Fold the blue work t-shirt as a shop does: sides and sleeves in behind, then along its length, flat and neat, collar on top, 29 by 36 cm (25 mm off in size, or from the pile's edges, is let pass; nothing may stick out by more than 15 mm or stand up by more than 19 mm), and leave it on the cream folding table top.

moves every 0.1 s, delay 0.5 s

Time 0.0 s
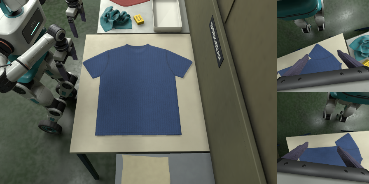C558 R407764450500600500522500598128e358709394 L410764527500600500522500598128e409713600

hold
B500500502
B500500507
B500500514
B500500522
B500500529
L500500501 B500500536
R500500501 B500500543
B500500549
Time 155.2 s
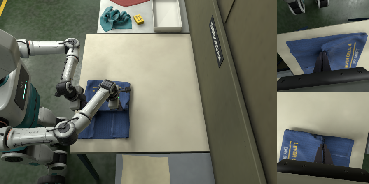C558 R472815414515599507501507400005e423739345 L428815414529595507499493600002e405759482

R500502488502500502500 L499501487501500502500
R499501489502499501500 L499501487501500502500
R499501489 L500501488501500502500
R500501490501500501500 L500501489501499502500
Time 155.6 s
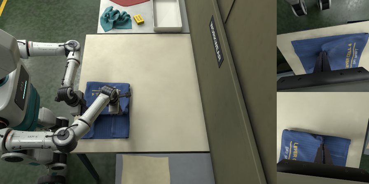C558 R472816409514599509501509400005e423739339 L427816407525596510498490600002e408755475

R500501492501500501500 L500501490501499502500
R500500492501500501500 L499501490501500502500
R500501493 L499501492
R500501494501500500500 L500501493501500501500
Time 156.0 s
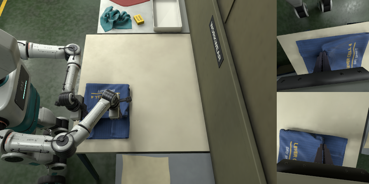C558 R471816404512599512502512401005e422740333 L427816402521597511499489599002e409756468

R500500496501500500500
hold
hold
hold
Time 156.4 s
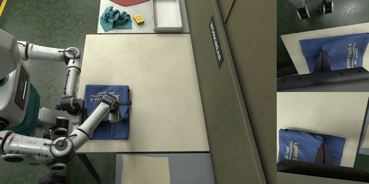C558 R471817400511599513501513401005e422740330 L427817397518597513498487599002e409756463

hold
hold
R501501499 L500500498500500501500
R501502497501500501500 L500501496501500501500
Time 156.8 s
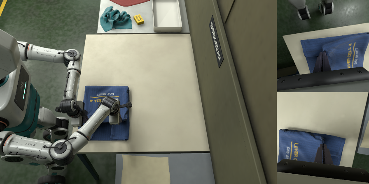C558 R471817399510598514501514401005e422741328 L427817396518597514498486599002e409756461

R500502495 L500502495501500501500
R500502495502499501500 L500503494501500501500
R500502495502499502500 L499503493501499502500
R500503494502500502500 L499503493
R500504494502500502500 L500503493501500502500
